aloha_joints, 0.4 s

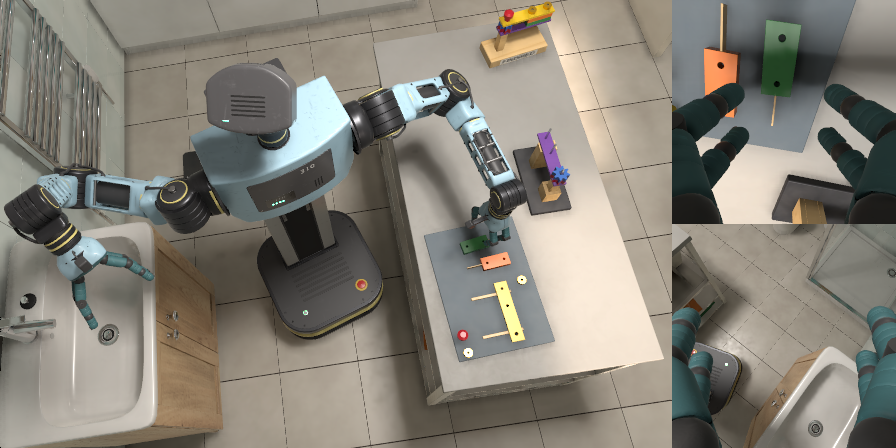R joints 106 134 -42 129 132 -98 78, 219 -407 1356, 66 16 -73, 34 -93 10, 112, tips 19 -66 131, 19 66 131, -19 66 131, -19 -66 131. L joints -30 53 19 110 58 -87 2, 314 444 891, -1 -6 -100, -100 5 1, 54, tips 18 35 131, 19 -35 131, -19 -36 131, -19 35 131. Torso joints 809. Base. Camera 668 -76 2379, -35 10 -93, 44 90 -7
[-0.530, 0.919, 0.331, 1.914, 1.013, -1.510, 0.033, 0.48, 0.018, 0.035, 0.131, 0.019, -0.035, 0.131, -0.019, -0.036, 0.131, -0.019, 0.035, 0.131, 1.844, 2.338, -0.727, 2.250, 2.296, -1.714, 1.363, 1.00, 0.019, -0.066, 0.131, 0.019, 0.066, 0.131, -0.019, 0.066, 0.131, -0.019, -0.066, 0.131, 0.809, 0.000, 0.000, 0.000]

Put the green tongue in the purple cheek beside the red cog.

[-0.460, 0.916, 0.120, 1.904, 0.875, -1.415, 0.031, 0.48, 0.018, 0.035, 0.131, 0.019, -0.035, 0.131, -0.019, -0.036, 0.131, -0.019, 0.035, 0.131, 1.845, 2.339, -0.728, 2.250, 2.296, -1.714, 1.362, 1.00, 0.019, -0.066, 0.131, 0.019, 0.066, 0.131, -0.019, 0.066, 0.131, -0.019, -0.066, 0.131, 0.809, 0.000, 0.000, 0.000]
